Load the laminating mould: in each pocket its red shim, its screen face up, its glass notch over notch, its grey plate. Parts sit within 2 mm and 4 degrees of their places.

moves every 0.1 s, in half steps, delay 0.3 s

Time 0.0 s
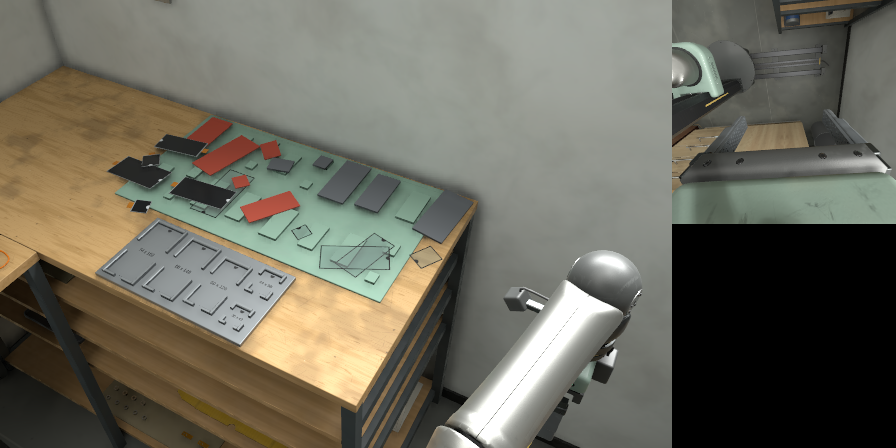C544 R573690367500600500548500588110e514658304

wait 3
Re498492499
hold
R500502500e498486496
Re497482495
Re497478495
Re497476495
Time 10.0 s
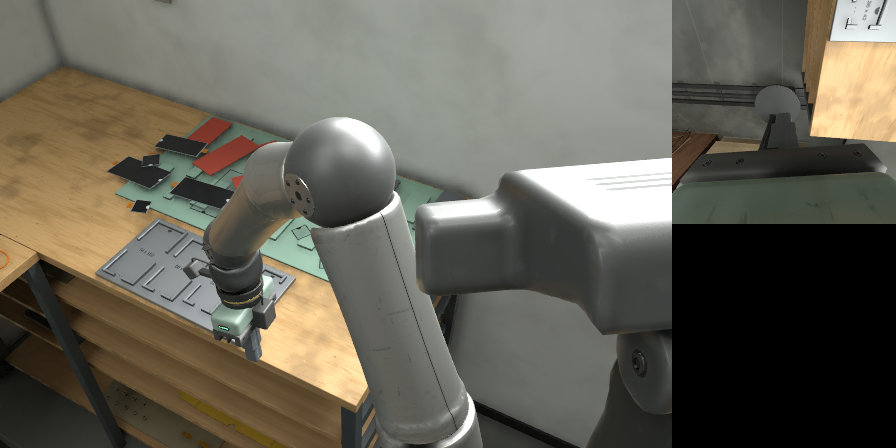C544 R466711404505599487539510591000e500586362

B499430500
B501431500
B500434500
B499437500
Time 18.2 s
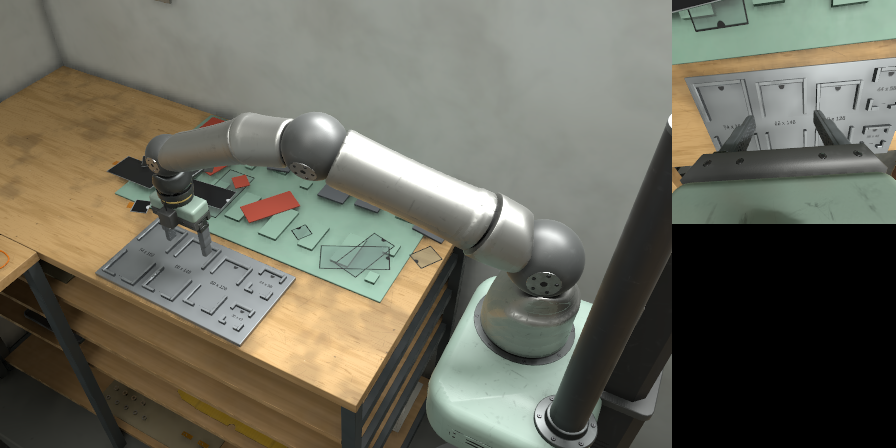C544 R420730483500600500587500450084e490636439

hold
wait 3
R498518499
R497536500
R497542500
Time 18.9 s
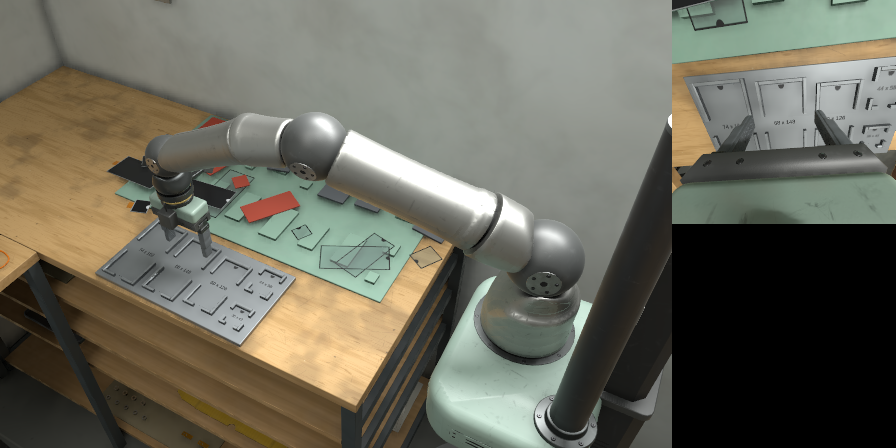C544 R420730483500600500587500450087e490635439

R500536500
R500524500
R500516500
R500512500
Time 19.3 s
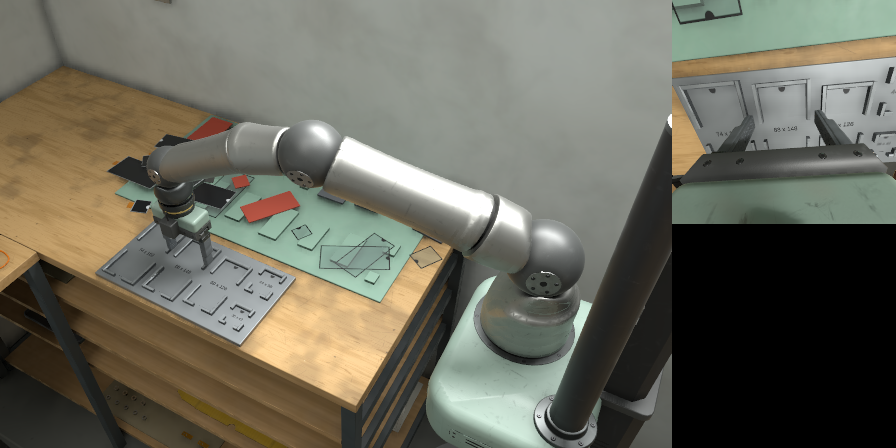C544 R420738483500600500587500450087e489639440

R500508500
R500504500
hold
hold
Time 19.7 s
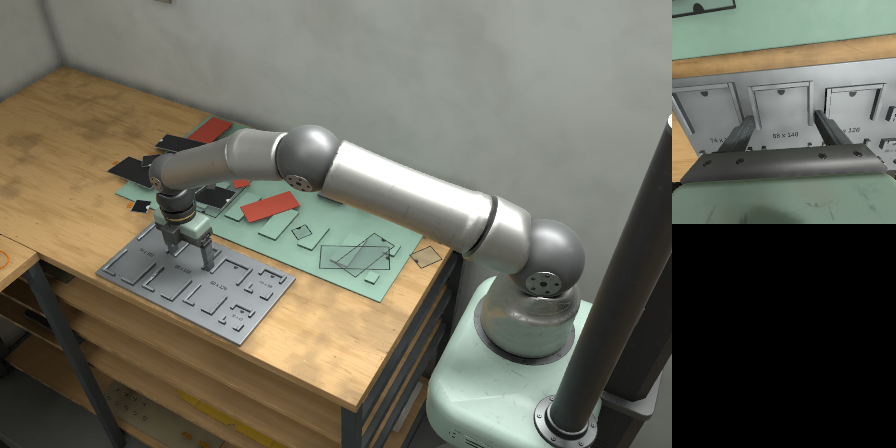C544 R420741483500600500587500450087e488642440

R500502500
R500500500500500500485
R500498500
hold
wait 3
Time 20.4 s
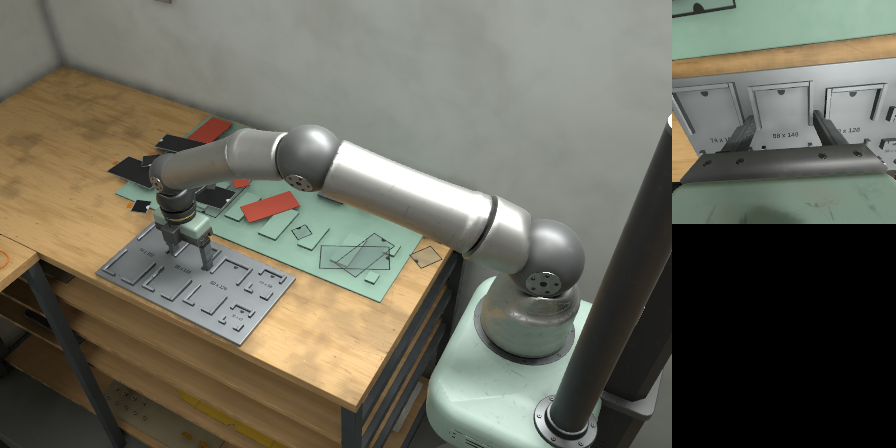C544 R420741483500600500587500450081e488642440

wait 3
R500496500
hold
hold
R504496498500498500500
R508496494500496500500
R512496492
R514496486
R521496478
R527498468
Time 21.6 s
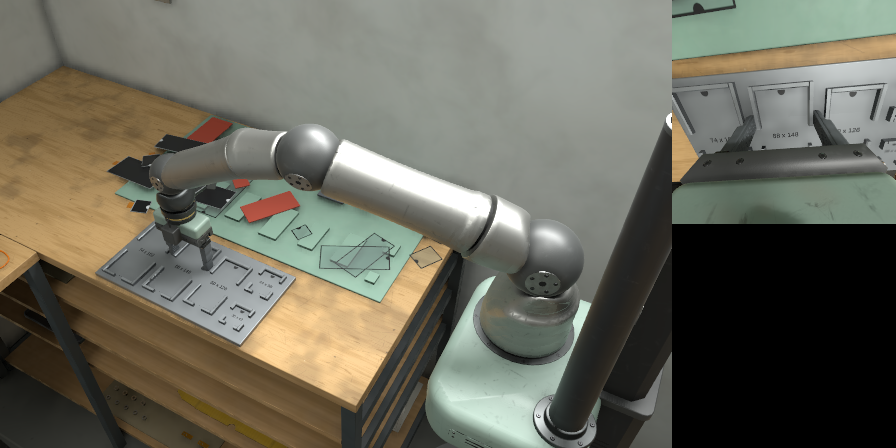C544 R420741483500600500587500451081e489640440

R537498455
R542498449
R542498449
R536498457
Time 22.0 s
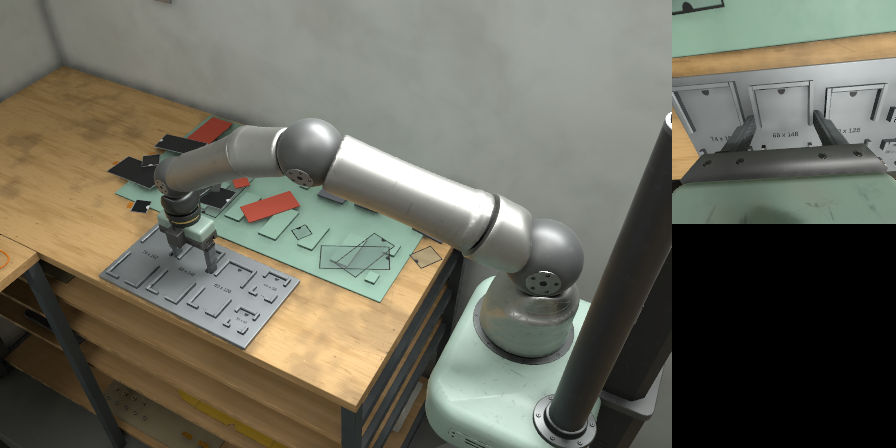C544 R422741480499600501587501451081e489637438

R527498468
R519498477
R507498488498500499500
R501498493498500499510
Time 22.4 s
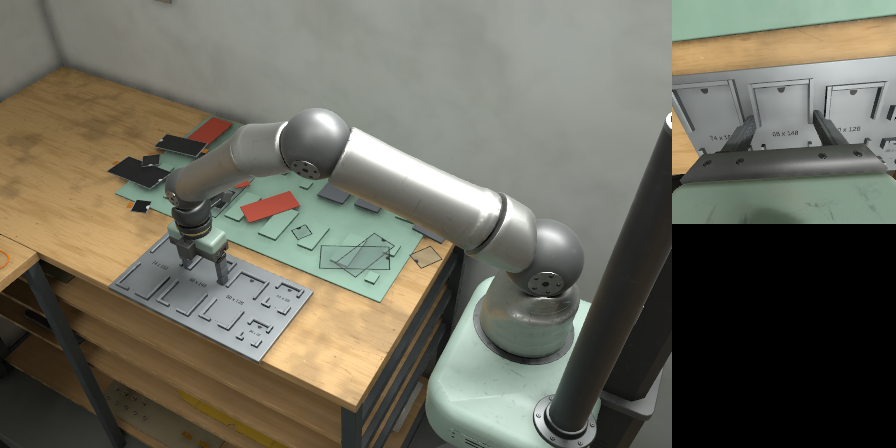C544 R429741472500600501587501451081e492629432

R499498494498502499506
R498498499
R499500502500500500500
hold
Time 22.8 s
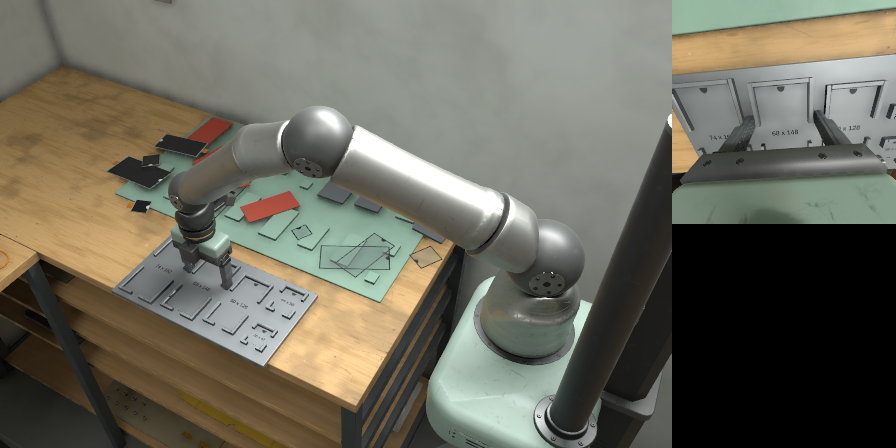C544 R431741470500600500587500451091e492628431

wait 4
R500502500
hold
R500502500
hold
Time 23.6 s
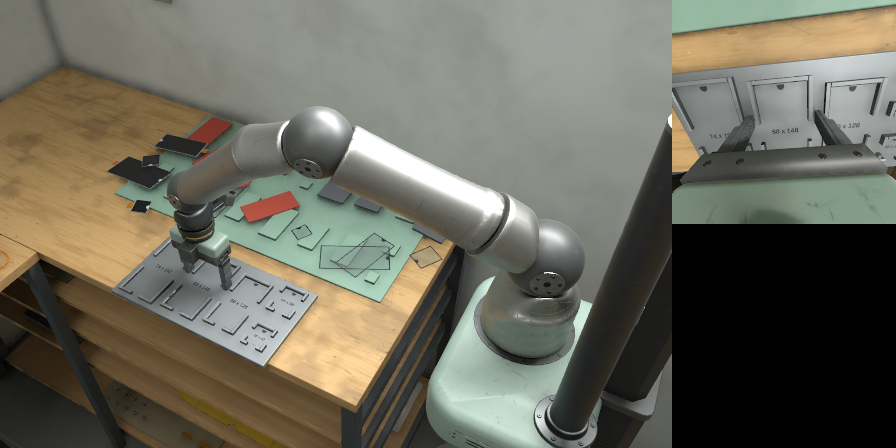C544 R431741470500600500587500450087e492628431

hold
hold
R503484503
R507468511500502500497e508482496
R521464541500508500500e512480510
